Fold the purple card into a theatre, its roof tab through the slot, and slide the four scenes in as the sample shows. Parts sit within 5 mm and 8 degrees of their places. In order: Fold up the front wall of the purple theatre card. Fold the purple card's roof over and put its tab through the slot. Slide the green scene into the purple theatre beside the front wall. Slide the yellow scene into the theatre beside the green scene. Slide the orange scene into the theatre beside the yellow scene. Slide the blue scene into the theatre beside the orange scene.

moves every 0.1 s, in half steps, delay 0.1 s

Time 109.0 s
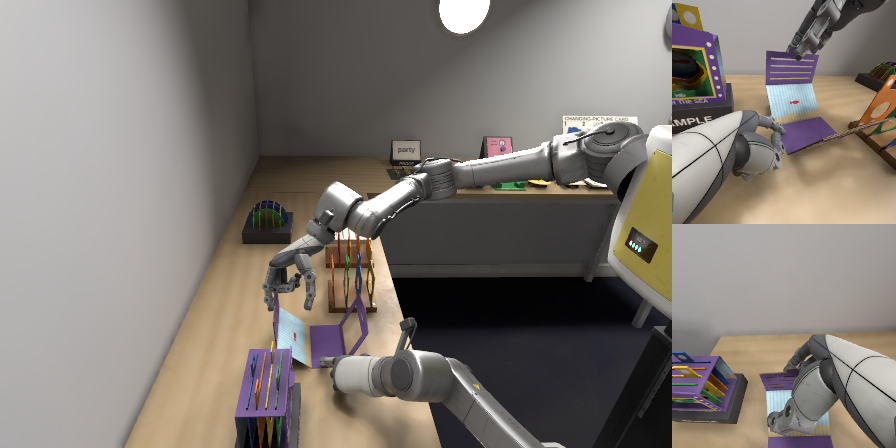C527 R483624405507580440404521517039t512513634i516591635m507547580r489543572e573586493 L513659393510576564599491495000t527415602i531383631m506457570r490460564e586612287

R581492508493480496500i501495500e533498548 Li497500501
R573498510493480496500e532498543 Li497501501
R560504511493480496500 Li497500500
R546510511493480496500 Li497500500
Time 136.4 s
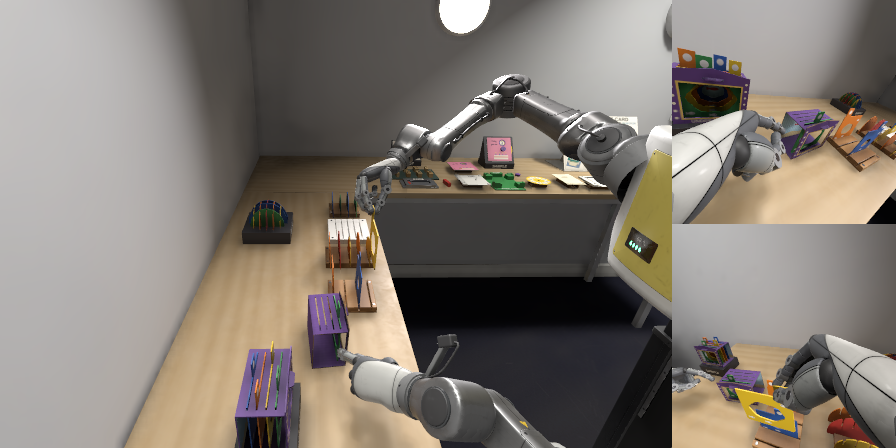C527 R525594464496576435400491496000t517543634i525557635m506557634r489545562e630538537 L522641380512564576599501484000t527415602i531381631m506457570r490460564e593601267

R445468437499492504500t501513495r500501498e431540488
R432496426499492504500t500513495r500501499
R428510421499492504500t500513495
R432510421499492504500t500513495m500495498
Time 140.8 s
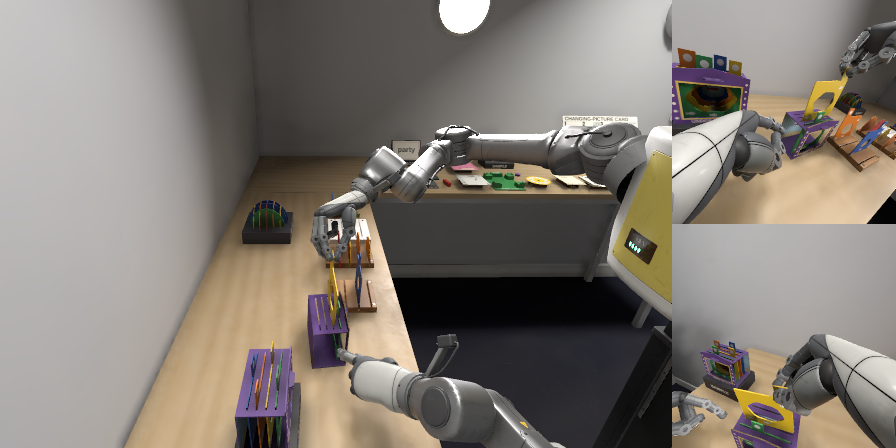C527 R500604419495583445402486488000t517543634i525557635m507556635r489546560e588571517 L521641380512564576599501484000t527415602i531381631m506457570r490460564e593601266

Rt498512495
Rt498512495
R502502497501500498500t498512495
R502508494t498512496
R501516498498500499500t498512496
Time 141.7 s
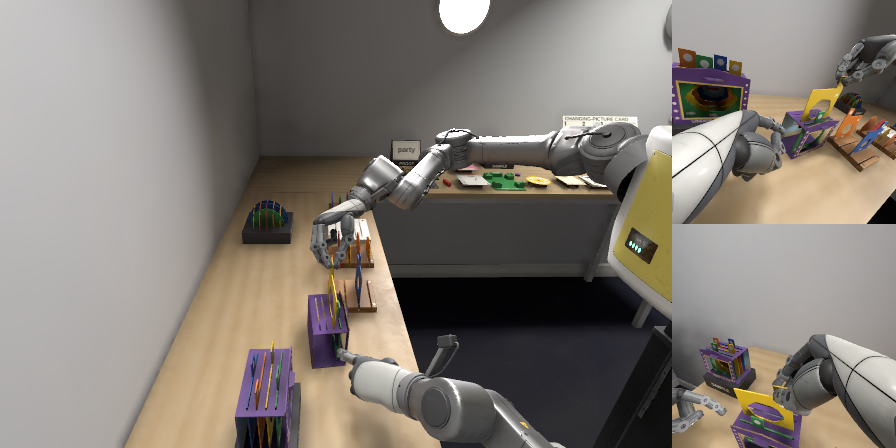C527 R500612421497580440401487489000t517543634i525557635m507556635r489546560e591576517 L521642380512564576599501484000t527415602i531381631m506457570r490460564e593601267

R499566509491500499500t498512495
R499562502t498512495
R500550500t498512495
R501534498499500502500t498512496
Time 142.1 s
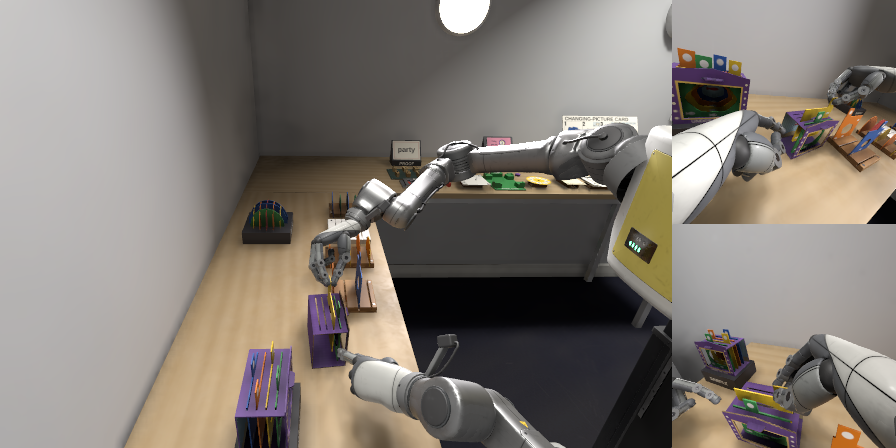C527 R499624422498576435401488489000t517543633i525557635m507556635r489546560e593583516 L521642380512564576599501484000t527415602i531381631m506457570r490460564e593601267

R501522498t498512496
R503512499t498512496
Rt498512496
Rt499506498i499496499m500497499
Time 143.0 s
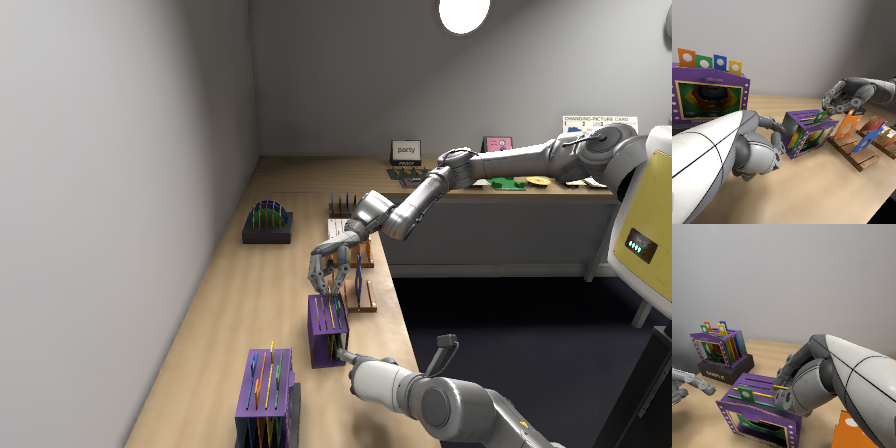C527 R499630422497576435401487489001t517541633i525559635m507558635r489546560e594587515 L521642380512564576599501484000t527415602i531381631m506457570r490460564e593601267

Rt499495500i500505500m500505500
Rt499494501i500506500m500507500r500498505
Rr500499506
Rt500498500r500500507
Ri500501500r500499506
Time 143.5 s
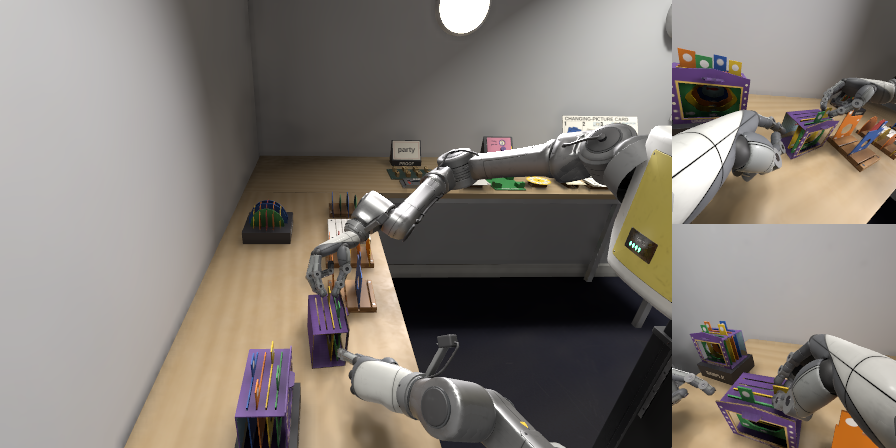C527 R499630422497576435401487489012t516536634i525564635m507564635r489545564e594587515 L521642380512564576599501484000t527415602i531381631m506457570r490460564e593601267

Rr500499505
R501492498
R501484498
R503468502503500499500t500499500i500502500m500501500r500499501
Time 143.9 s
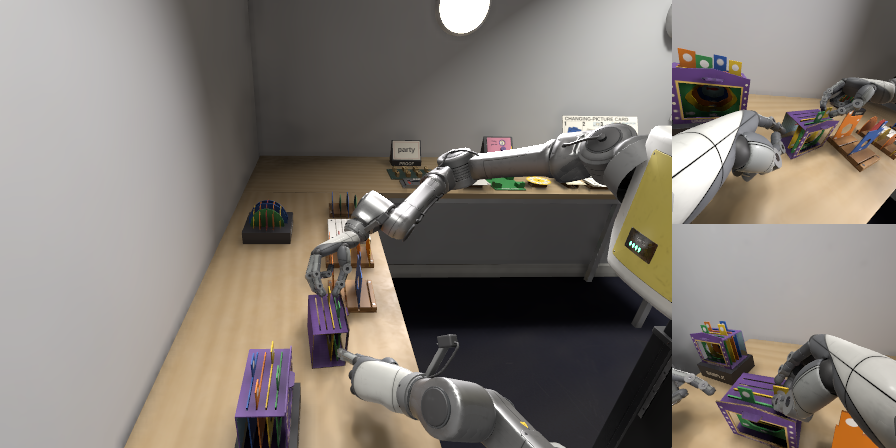C527 R499630422497576435401487489013t516536634i525565635m507565635r489544571e593587515 L521642380512564576599501484000t527415602i531381631m506457570r490460564e593601267

R506448506
R506446521510504499500
R507458540523508498500
R508474556530510498500
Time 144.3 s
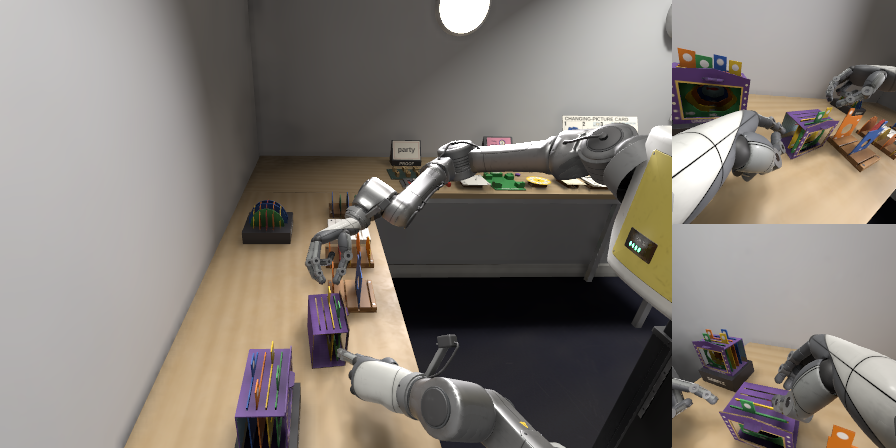C527 R499620426496580439401488491016t516535634i525567635m507566635r489543572e594578519 L521642380512564576599501484000t527415602i531381631m506457570r490460564e593601267

R511482560534510499500
R511486555533508498500e503452514
R508488549526508498500e502458511
R506494538517506499500
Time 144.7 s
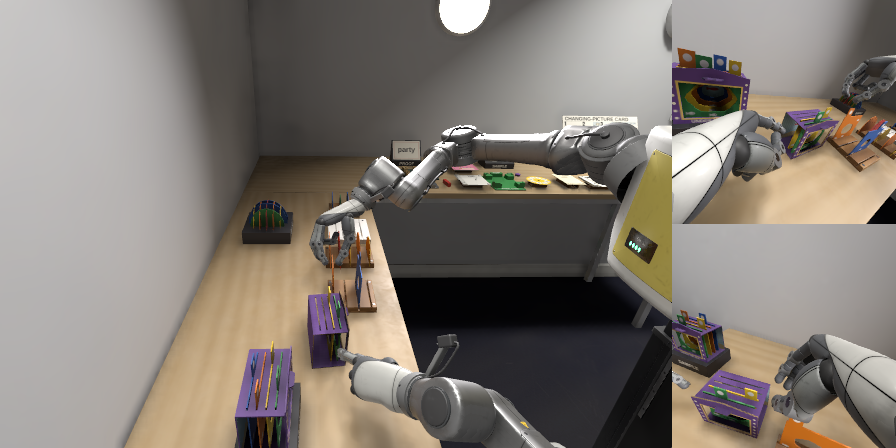C527 R501617439494591460401491495016t516535634i525567635m507566635r489543572e595568522 L521642380512564576599501484000t527415602i531381631m506457570r490460564e593601267

R506500528510502499500
R504502515
R503502507
hold
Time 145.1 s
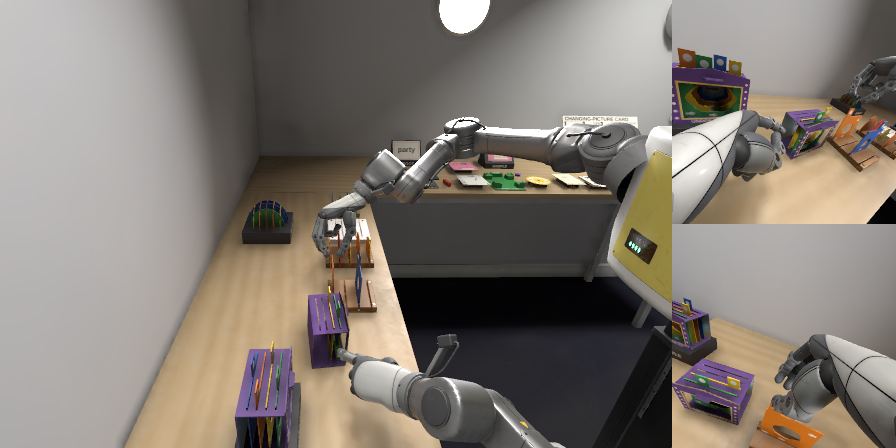C527 R501617445493594465400492496016t516535634i525567635m507566635r489543572e597567524 L521642380512564576599501484000t527415602i531381631m506457570r490460564e593601267

hold
hold
R504508498
R504518498
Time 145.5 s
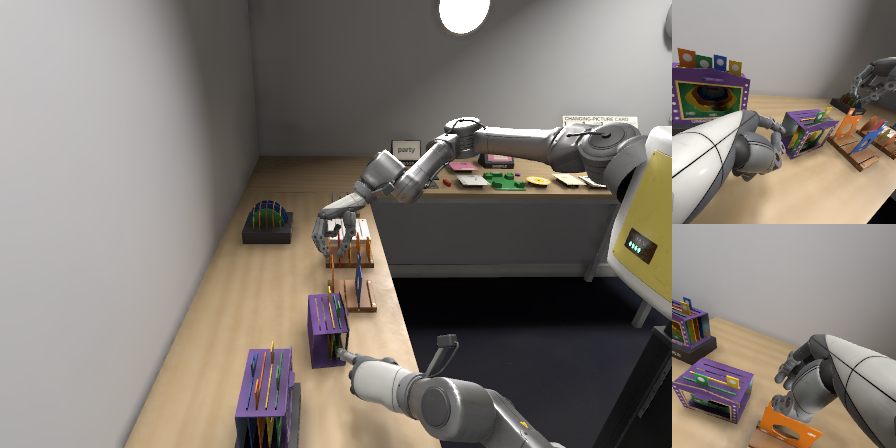C527 R501618445493594466400492496016t516535634i525567635m507566635r489543572e597567524 L521642380512564576599501484000t527415602i531381631m506457570r490460564e593601267

R503530499
R503538499
R503534499
R503524499
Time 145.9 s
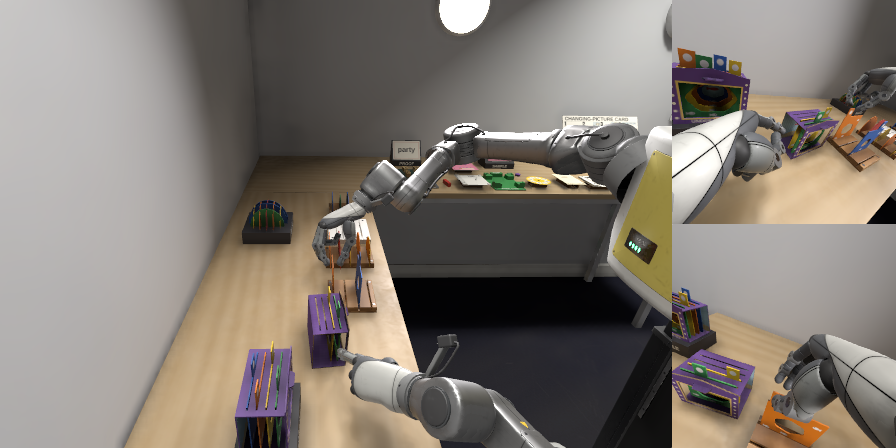C527 R501625445494594466400492496016t516535634i525567635m507566635r489543572e597571523 L521642380512564576599501484000t527415602i531381631m506457570r490460564e593601267

R501510498
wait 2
R503498499i500499500m500499500
Rt500503500i500496500m500496500
hold
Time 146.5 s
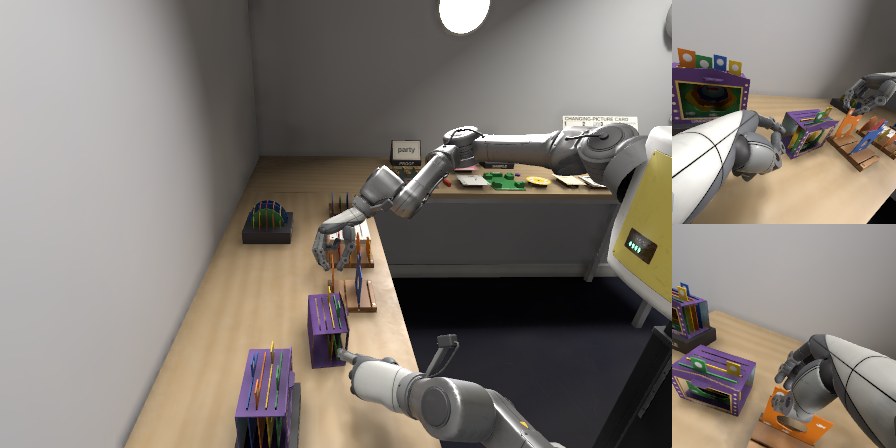C527 R501627445493594466400492496016t516535634i525567635m507566635r489543572e597573522 L521642380512564576599501484000t527415602i531381631m506457570r490460564e593601267

Ri500496500m500496500
Rt500503500i500496500m500496500
Ri500496500m500496500
Rt500503500i500496500m500495500
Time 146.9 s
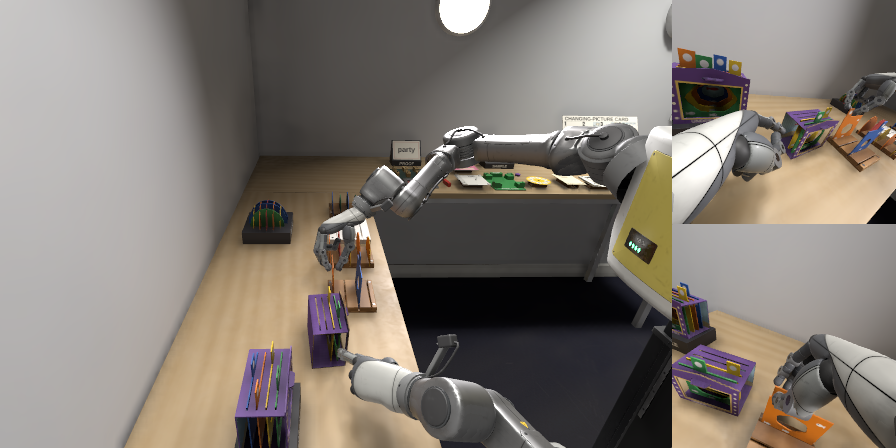C527 R501627445493594466400492496008t516538634i526562635m507561635r489543572e597573523 L521642380512564576599501484000t527415602i531381631m506457570r490460564e593601267

Rt500503500i500496500m500495500
Ri500495500
Rt500503500
Rt500504499i499499499m500498499r500500499
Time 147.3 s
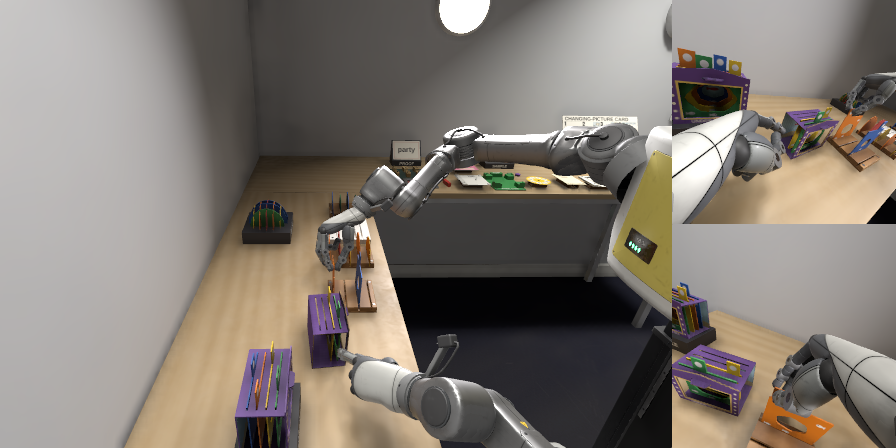C527 R501627445493594466400492496000t517540634i526557636m507556635r489543572e597573523 L521642380512564576599501484000t527415602i531381631m506457570r490460564e593601267

Rt501510496i499497498m499496497r500500497
Rt501515494i498495497m499493496
Rt501514495r500500497
Rt501513496i498494498r500500497
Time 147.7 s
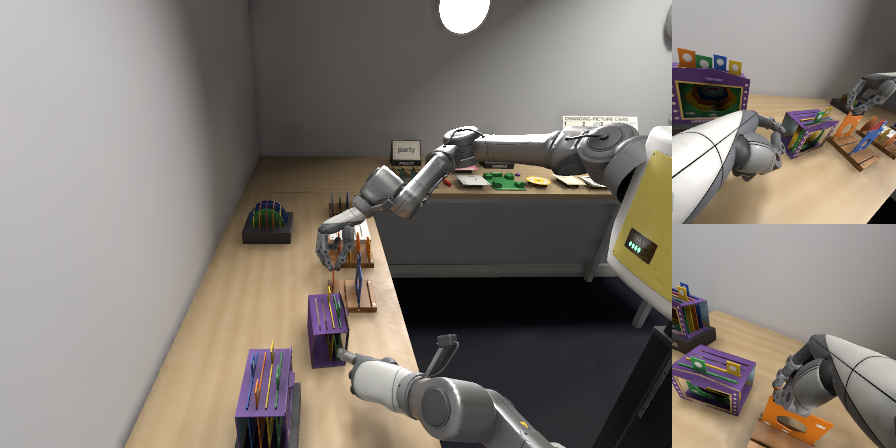C527 R501627445493594466400492496000t517542633i525556635m507556635r489543569e597573523 L521642380512564576599501484000t527415602i531381631m506457570r490460564e593601267

R503490499t501513496r500500497
R503478499t501513496r500500497
R503462499t500513495r500501497
R502446497502500501500t500513495r500501497
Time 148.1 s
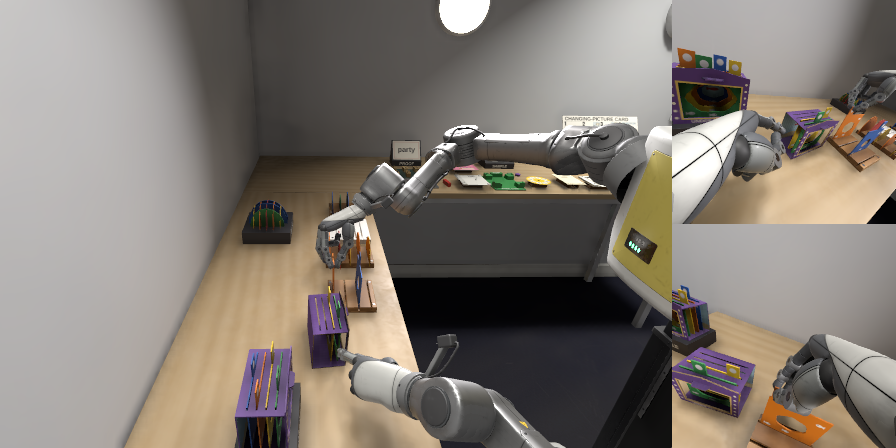C527 R501623445493594466400492496000t517543634i525557635m507555635r489543565e597571523 L521642380512564576599501484000t527415602i531381631m506457570r490460564e593601267

R502428497t500512495i499493497r500501497
R501412498t500512495
R503402499t500513495r500501498e493436503
R502400497t500513496
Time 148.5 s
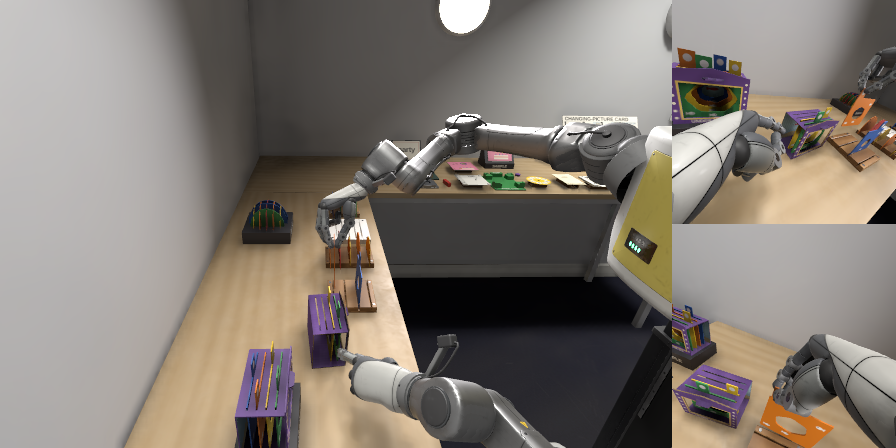C527 R501606445493594466400491497000t517542633i525556635m507555635r489545562e597560524 L521642380512564576599501484000t527415602i531381631m506457570r490460564e593601267

R502402487t500513496i499494498r500502499
R500412471504498501500t500513495
R497448440509494504500t500513495
R494486412513490506500t500513495
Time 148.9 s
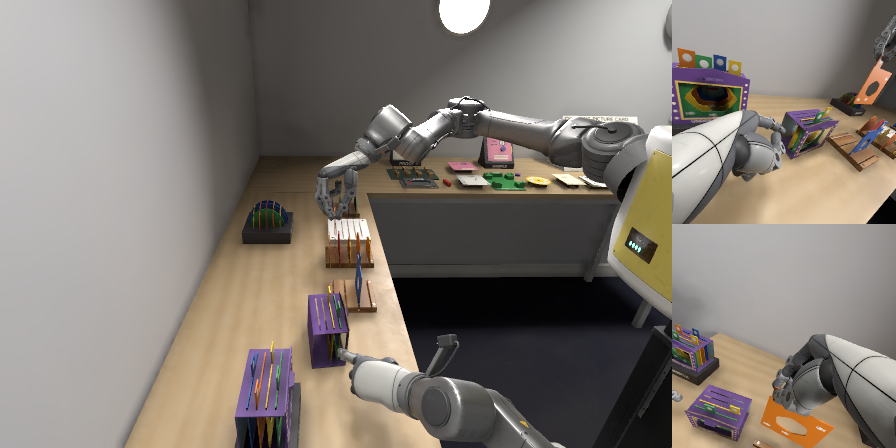C527 R501589439492595469401490494000t517542634i525556635m507555635r489546561e592552521 L522641380512564576599501484000t527415602i531381631m506457570r490460564e593601267

R493506399516490506500t499513495
R494510400514490504500t499513495e429520434
R495510413508492506500t499513495e444512444
R498510431505496503500t499513495e457516452 L504498501500500500500
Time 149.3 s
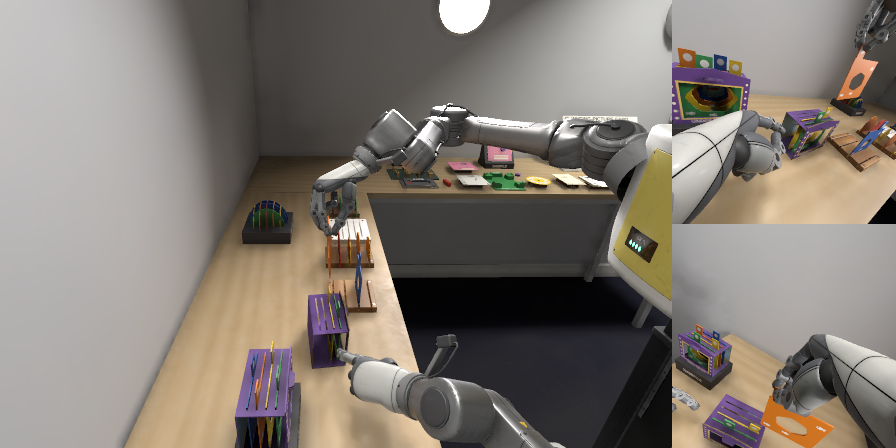C527 R499591420492597477402488487000t517542634i525556635m507555635r489546561e580556511 L521641380512564576599501484000t527415602i531381631m506457570r490460564e593601267

R500508452t499513495e468518462
R500502471t499513495e481512475
R503504488499500502500t499513495e492508490
Rt499513495
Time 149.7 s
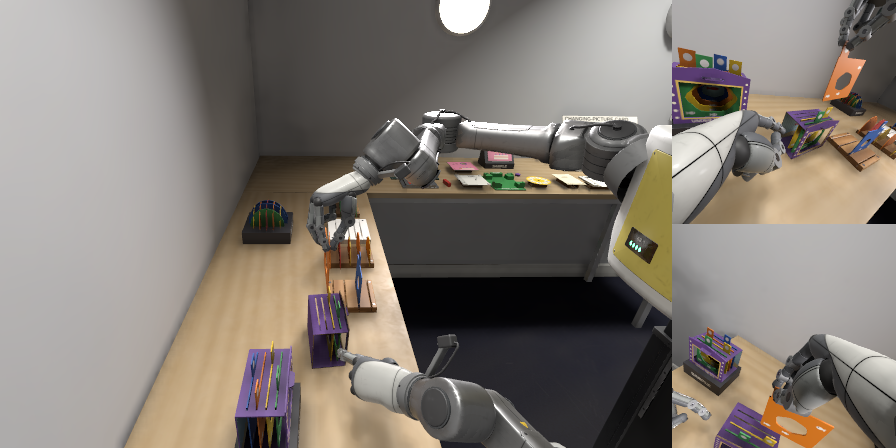C527 R498593411491597478402487486000t517542633i525556635m507555635r489546561e574558504 L521642380512564576599500484000t527415602i531381631m506457570r490460564e593601267

Rt499513495
Rt499513495
Rt499513495
Rt499513495
R501498496t499513495
R502500487501498503500t499513495
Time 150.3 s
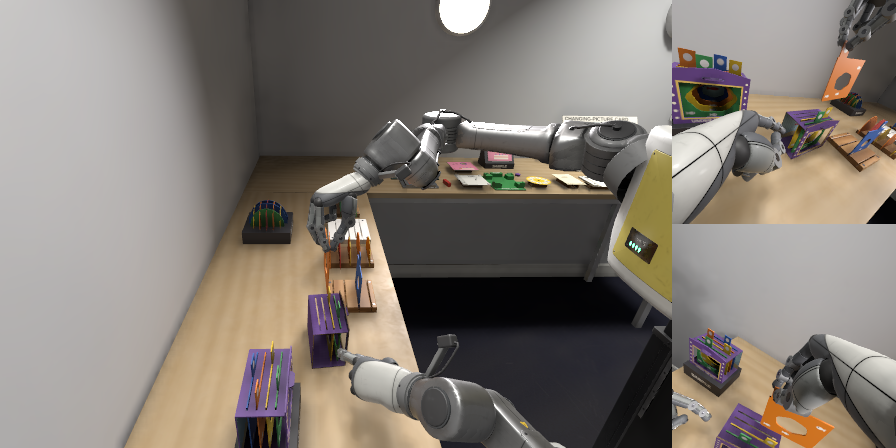C527 R498593411490597478402487486000t517542633i525556635m507555635r489546561e573558503 L521642380512564576599500484000t527415602i531381631m506457570r490460564e593601267

R503508473t498513495
R505522460501498503500t498513495
R505530456499498504500t498513495
R505534460501498503500t498513495
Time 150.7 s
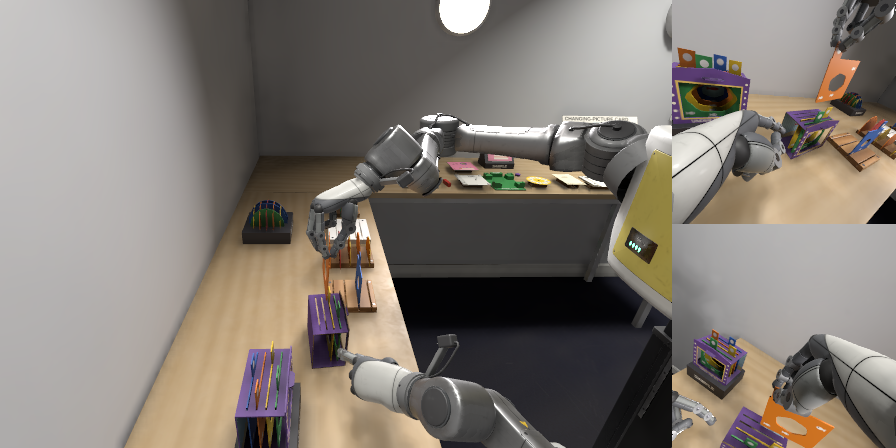C527 R498595406489597478402485484000t517542633i525556635m507555635r489546561e571561500 L522642380512564576599500484000t527415602i531381631m506457570r490460564e593601267

R504530472t498513495
R504522483t498513495
R505514489t498513495
R504510493t498513495
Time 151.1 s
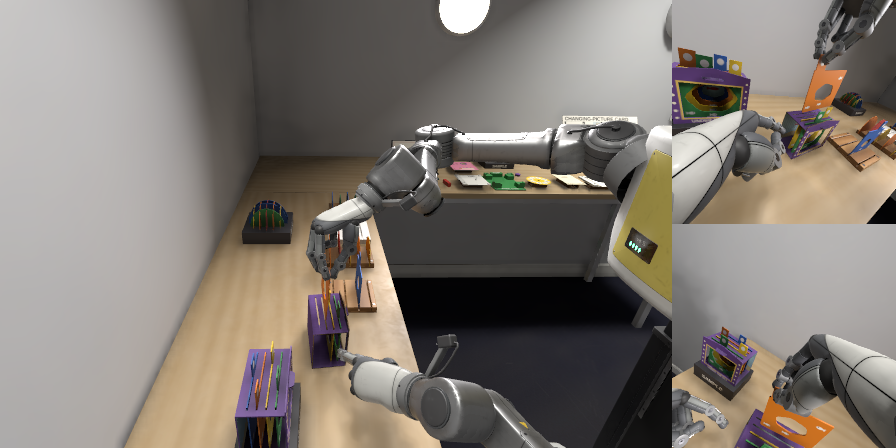C527 R499602400488597478403484483000t517542633i525556635m507555635r489546561e569566496 L521642380512564576599500484000t527415602i531381631m506457570r490460564e593601267

R502508497t498513495
Rt498513495
R503500499t498513495
Rt498513495
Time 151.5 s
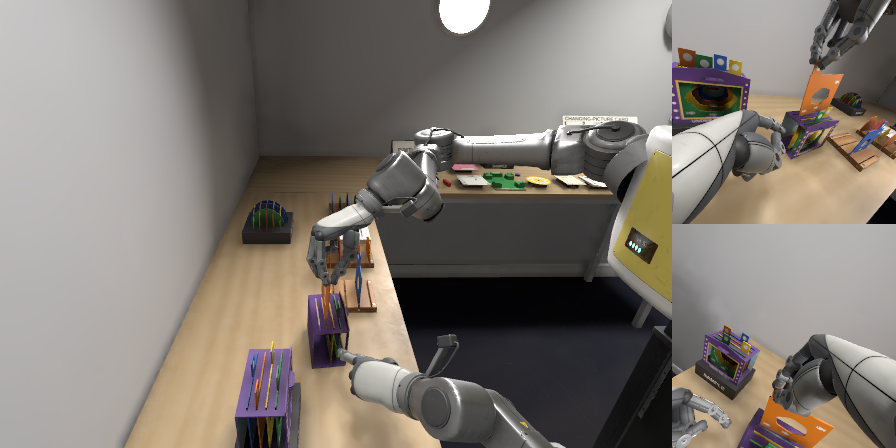C527 R499604399488597478403484483000t517542633i525556635m507555635r489546561e569568495 L521642380512564576599500484000t527415602i531381631m506457570r490460564e593601267

Rt498513495
Rt497513495
R506498499t497513495
R507500497t497513495m500494497
R506506499t497513495
R503508499t497513495
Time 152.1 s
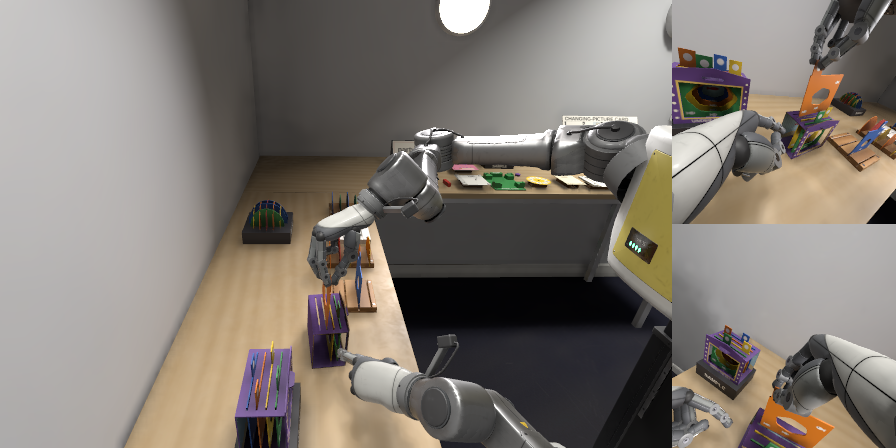C527 R499604398488597478403484483000t517542633i525556635m507555635r489546561e569569495 L521642380512564576599500484000t527415602i531381631m506457570r490460564e593601267

Rt497513495
Rt497513495
Rt497513495
Rt497513495
Rt497513495
Rt497513495
R503498502t497513495
Rt497513495
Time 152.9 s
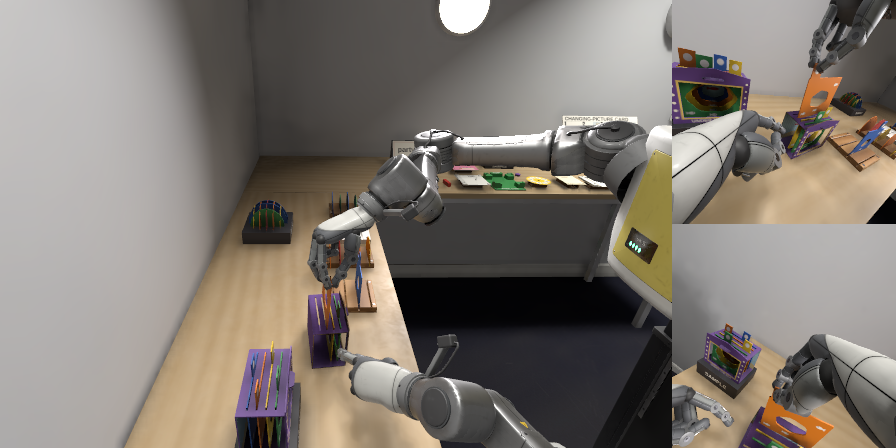C527 R499605398488597478403484483000t517542633i525556635m508555635r489546561e569569495 L521642380512564576599500484000t527415602i531381631m506457570r490460564e593601267

Rt497513495
Rt497513495
Rt497513495
Rt497513495
R500504500498500499500t497513495
R499512502496498499500t497513495
R498520506491498499500t497513495e509514508
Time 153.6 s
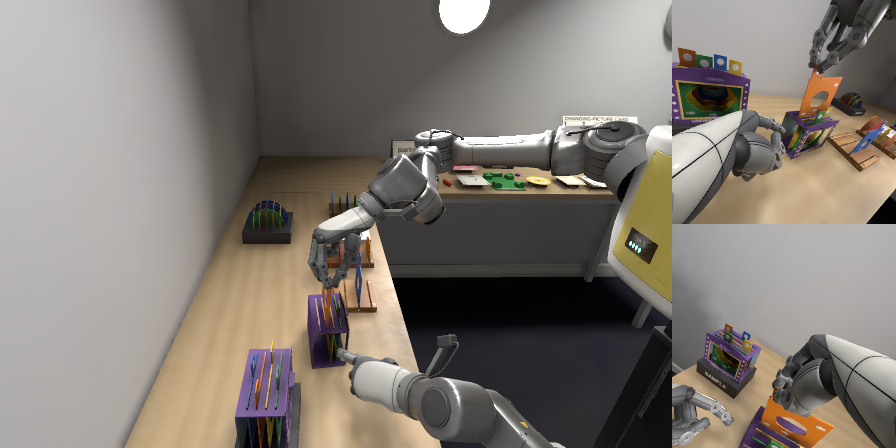C527 R499606398489597477403485483000t517542633i525556635m508555635r489546561e569570495 L521642380512564576599500484000t527415602i531381631m506457570r490460564e593601267

R497528515489500498500t497513495
R498536521485500497500t497513495
R498544521482498498500t497513495
R498554513487498498500t497513495
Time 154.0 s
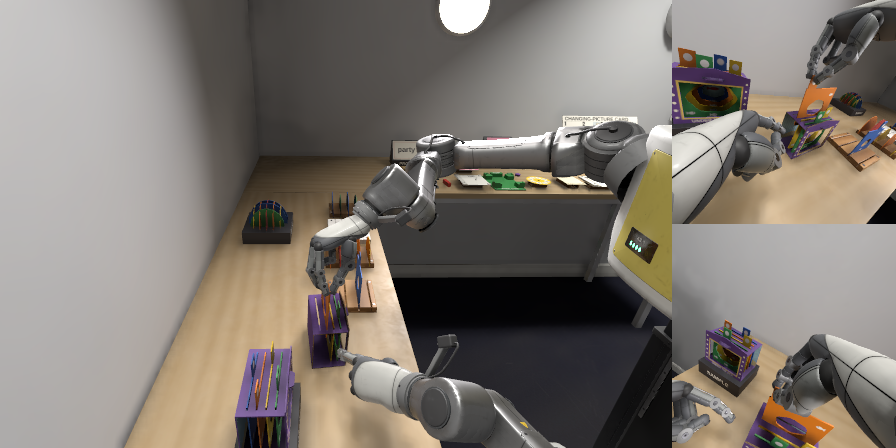C527 R498613401491594468402485484000t517542633i525556635m508555635r489546561e574576499 L521642380512564576599500484000t527415602i531381631m506457570r490460564e593601267

R498560506493500500500t497513495
R500554500t497513495
R500540500t497513495
R501524498t497513495
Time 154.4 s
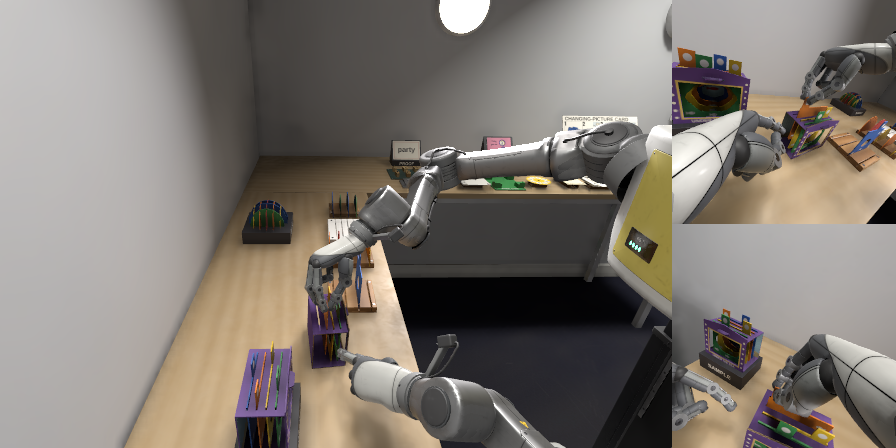C527 R498624402491593464402485484000t517542633i525556635m508555635r489546561e576583499 L521642380512564576599500484000t527415602i531381631m506457570r490460564e593601267

R502516501t497513495
Rt497513496e498502496
R503500499t497509497i499496498m499496498
R503498499t499503499i500499499m500499499
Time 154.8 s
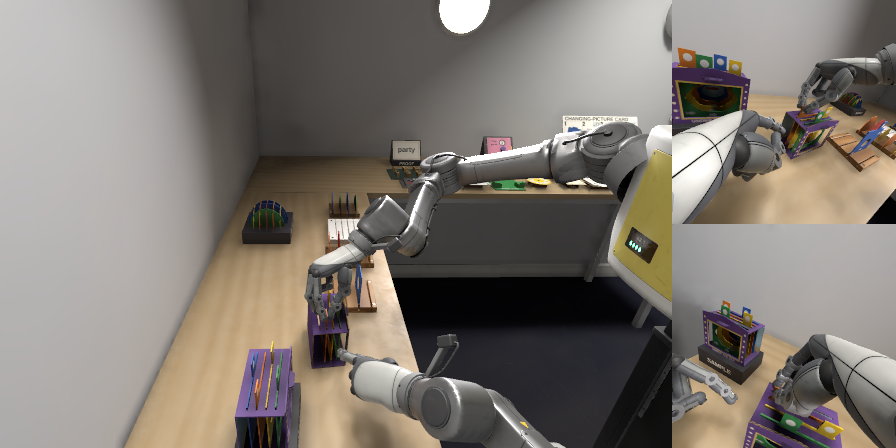C527 R497628402491593464402484484000t517542634i525556635m508555635r489546561e577586499 L521642380512564576599500484000t527415602i531381631m506457570r490460564e593601267

Rt500500499i500501500m500501500
Rt500499500
Ri500501500m500501500
Rt500499500i500501500
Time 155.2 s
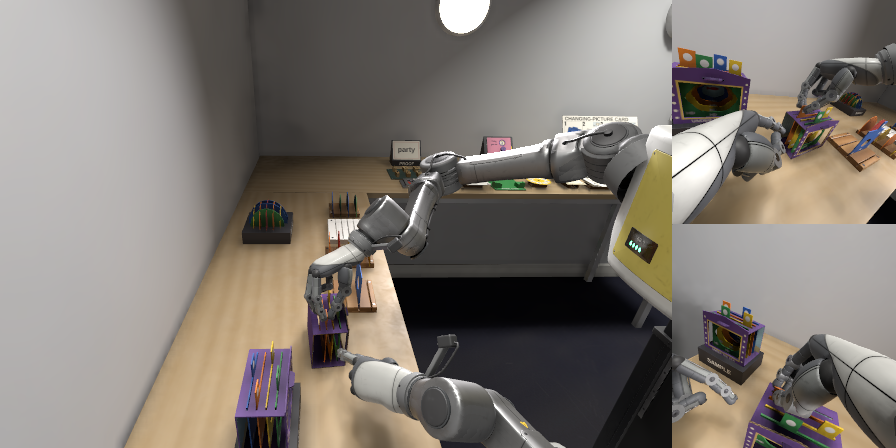C527 R498628402491593464402484484001t517540634i526558635m508557635r489546561e577586499 L521642380512564576599500484000t527415602i531381631m506457570r490460564e593601267

Rt500497500i500503500m500503500
Rt499494500i500507500m500507500r500499503
Rm500508500r500498506
Rr500497507
Rt500500501m499503500r500498507
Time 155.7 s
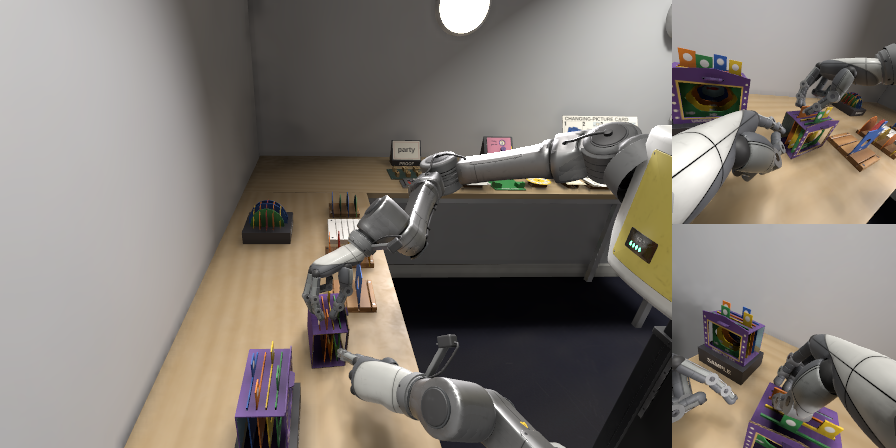C527 R498628402491593464402484484012t516535634i526564635m508563635r489545563e577586499 L521642380512564576599500484000t527415602i531381631m506457570r490460564e593601267

hold
R503496499r500500503
R503488499
R503476502t500499499i500501500m500501500
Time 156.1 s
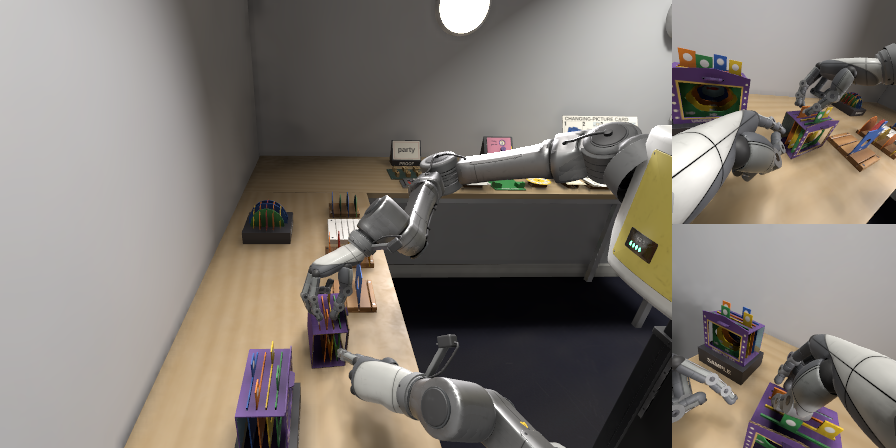C527 R498628402491593464402484484014t516535635i526565635m507566635r489543570e577586499 L521642380512564576599500484000t527415602i531381631m506457570r490460564e593601267

R507460514
R513450530500502500500i500501500
R525460560499504497500e524458547
R535478585501506496500e545460566
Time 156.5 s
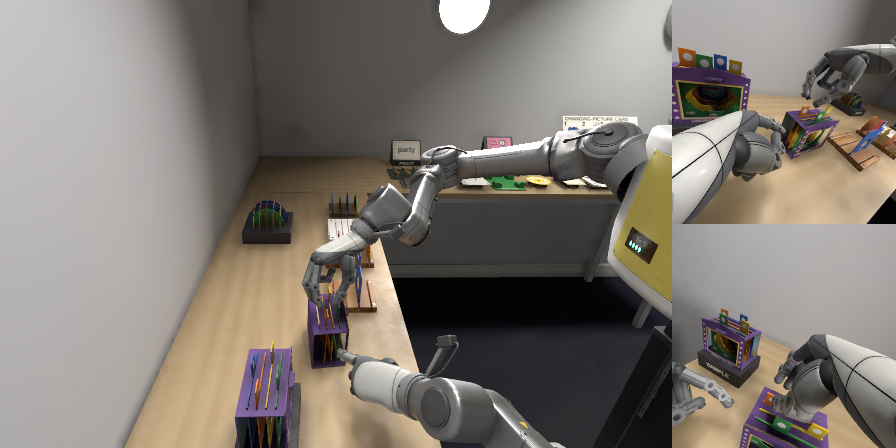C527 R499621405491593464402484485016t516534634i526566635m507567635r489543571e578581502 L521642380512564576599500484000t527415602i531381631m506457570r490460564e593601267

R539490600501508496500e557466569
R539492600501508496500e562466565
R539492598501506496500e566460563
R539492598501506496500
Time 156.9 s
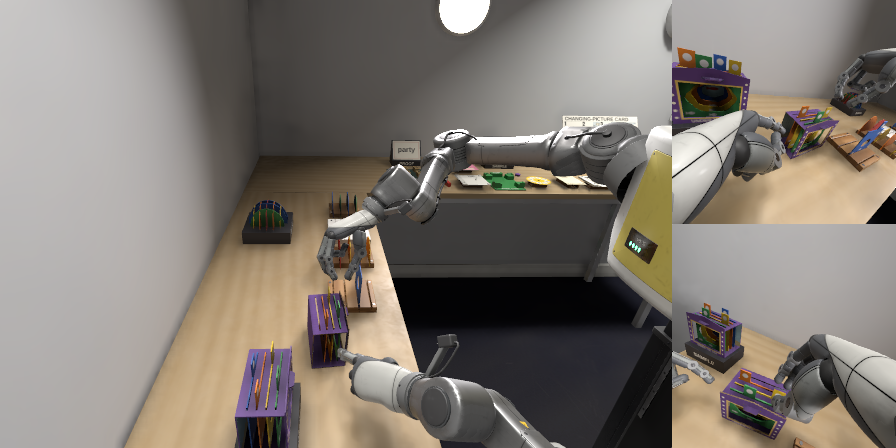C527 R507618428491593465401487491016t516534634i526566635m507567635r489543571e594571521 L521641380512564576599500484000t527415602i531381631m506457570r490460564e593601267

R540494599501506496500
R540492596501506496500
R535496585501506496500
R528500569
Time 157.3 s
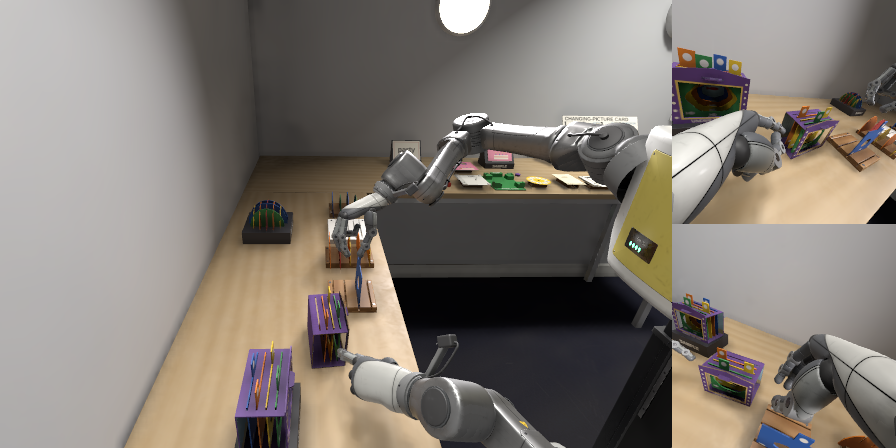C527 R514617447492593465401490495016t516534634i526566635m507567635r489543571e606563529 L521642380512564576599500484000t527415602i531381631m506457570r490460564e593601267

R520502549
R512502529
R507502512
hold
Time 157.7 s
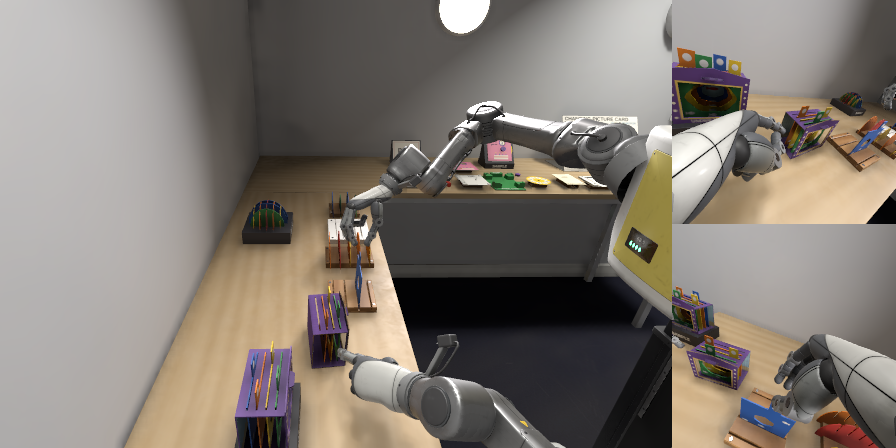C527 R519617459493593465400491497016t516534634i526566635m507567635r489543571e616557534 L521642380512564576599500484000t527415602i531381631m506457570r490460564e593601267

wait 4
R502498497
hold
hold
hold
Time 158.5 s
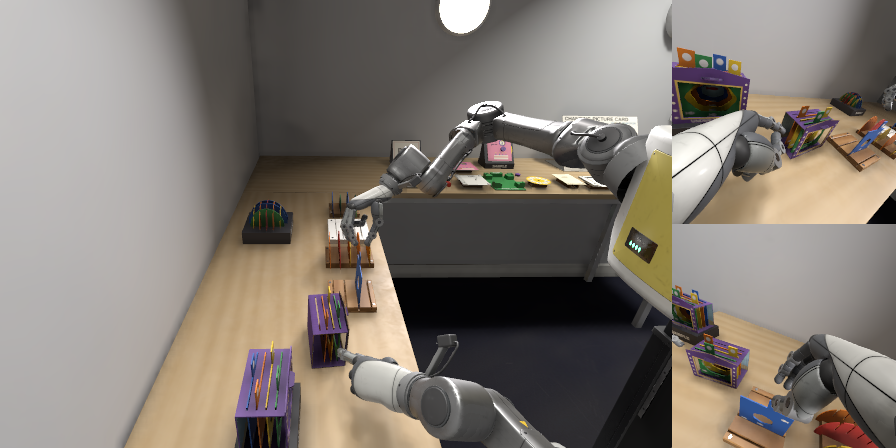C527 R519617459493594465400491496016t516534634i526566635m507567635r489543571e615557534 L521642380512564576599500484000t527415602i531381631m506457570r490460564e593601267

R501508498
R501520498
R504532498
R504538498
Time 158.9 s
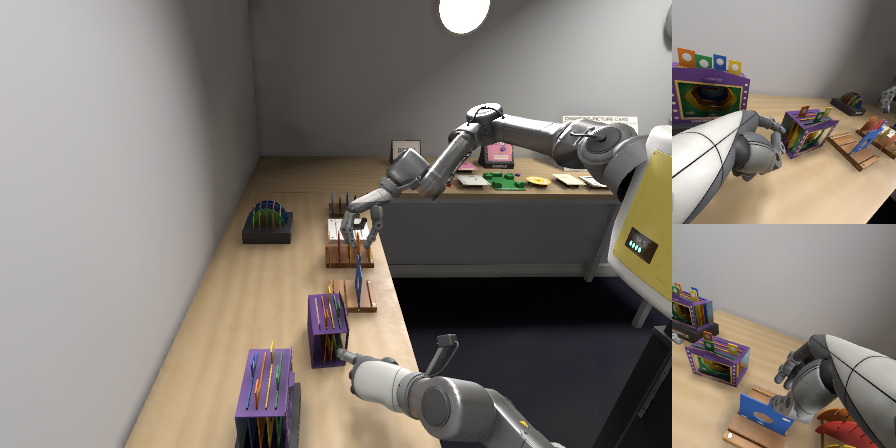C527 R519622459493594465400491496016t516534634i526566635m507567635r489543571e615560534 L521642380512564576599500484000t527415602i531381631m506457570r490460564e593601267

R503532499e492522494
R503524499e493516496
R501512498e495510497
hold
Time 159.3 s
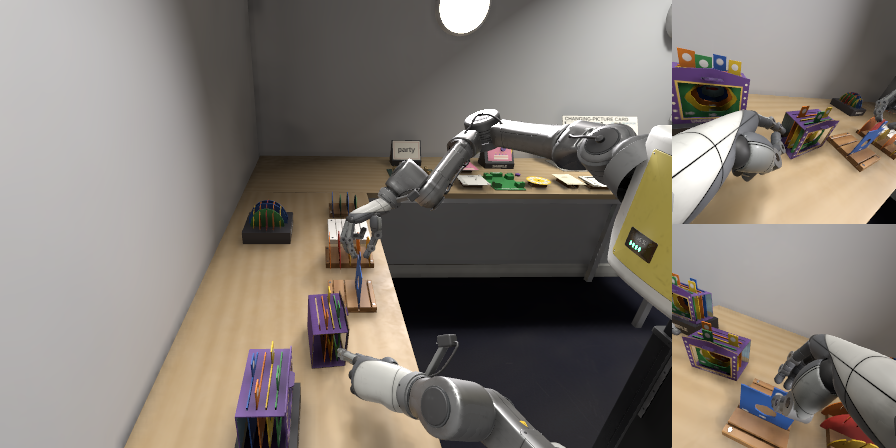C527 R519628459493594465400491496016t516534634i526566635m507567635r489543571e615564533 L521642380512564576599500484000t527415602i531381631m506457570r490460564e593601267

R504498498
R504498498i500499500m500499500
Rt500503500i500496500m500496500
hold
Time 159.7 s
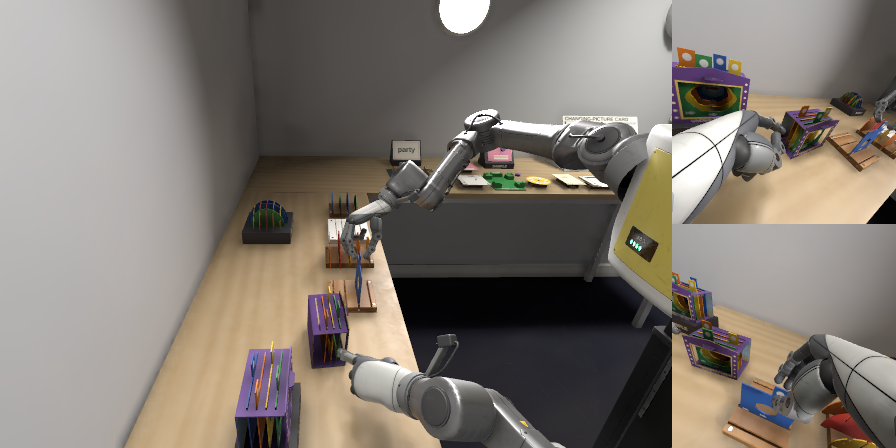C527 R519628459493594465400491496014t516535634i526565635m507566635r489543571e615564533 L521642380512564576599500484000t527415602i531381631m506457570r490460564e593601267

Ri500496500m500496500
Rt500503500i500495500m500496500
Rm500496500
Rt500503500i500495500m500496500
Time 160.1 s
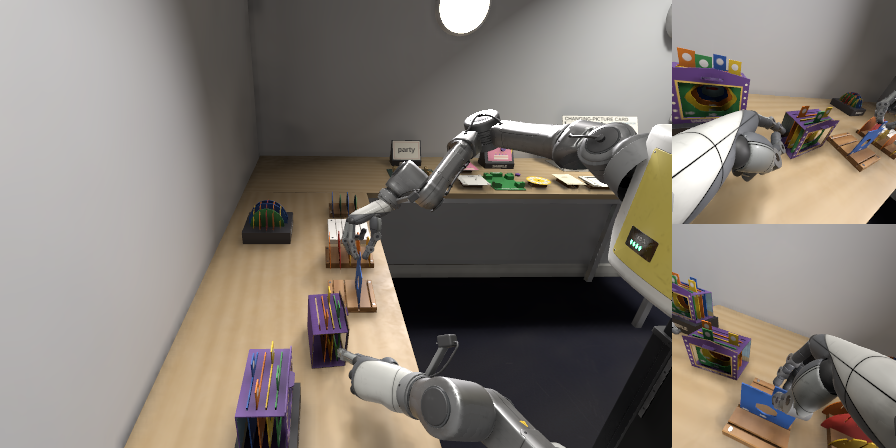C527 R519628459493594465400491496005t517538634i526559635m507560635r489543571e615564533 L521642380512564576599500484000t527415602i531381631m506457570r490460564e593601267

Rt500503501i500495500m500496500
Rt500503501m500496500
Rt501504500
Rt500505498i499497499m500499499
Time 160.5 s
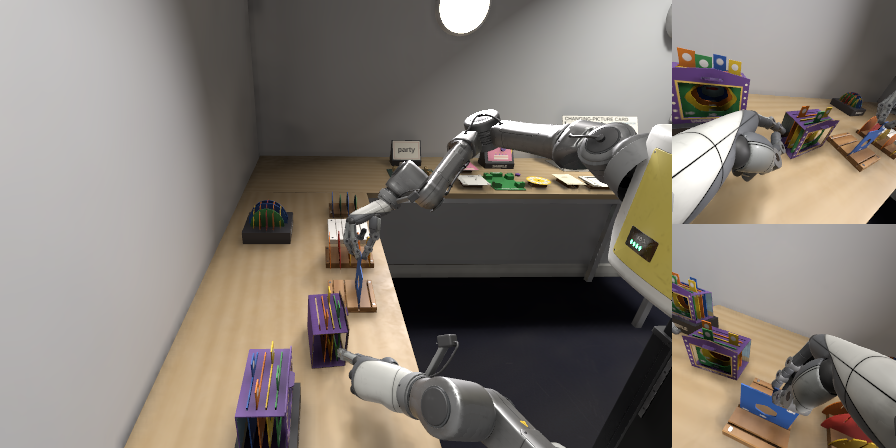C527 R519627459493594465400491496000t517540635i526556636m507556635r489543571e615564533 L521642380512564576599500484000t527415602i531381631m506457570r490460564e593601267

Rt501511496i498495498m500497498r500500497
Rt501515494i497492496m499494496
Rt501514495r500500497
R503496499t501515495i498491497m499493497r500500497
R503488499t501514495r500500497
R501474498t501514495r500500497
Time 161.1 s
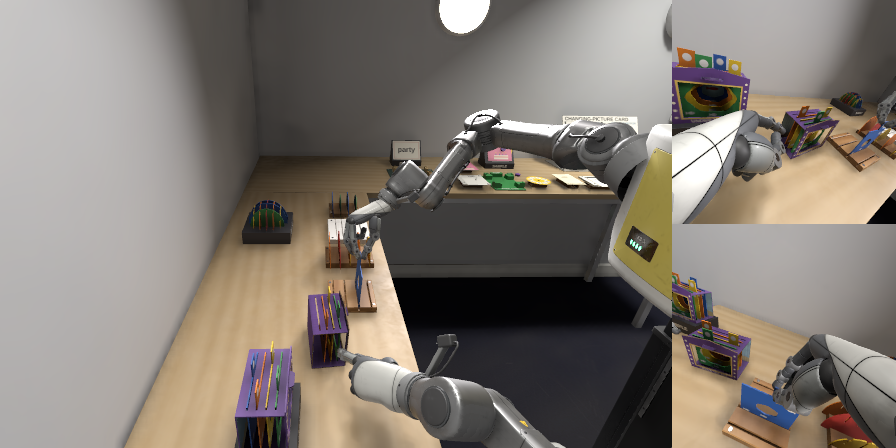C527 R519627459493594465400491496000t517542634i525555636m506555634r489543567e615563533 L521642380512564576599500484000t527415602i531381631m506457570r490460564e593601267

R502458497t501515494m500494497r500501497
R502442497t501515494r500501497
R502420497t501515494r500501497
R497406491t501515495
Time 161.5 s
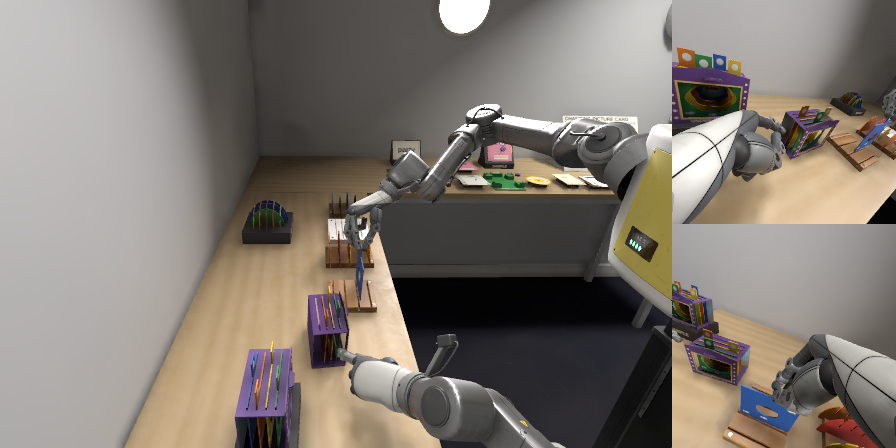C527 R519620459493594465400491497000t517542634i526555636m506555635r489544563e615558534 L521642380512564576599500484000t527415602i531381631m506457570r490460564e593601267

R478412468502498501500t501515495r500501498
R459428446503494502500t501515495
R445442430503492502500t501515495r500502499
R442450425505492503500t500515495
